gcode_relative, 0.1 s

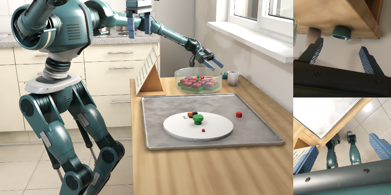R 471 -95 327, 0 0 -100, 0 -100 0, 110. L 565 596 57, 83 -21 -51, 24 97 -1, 78. Base. Camera 1095 -1203 492, -45 83 -31, 88 47 -2

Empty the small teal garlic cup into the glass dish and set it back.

G4 P0
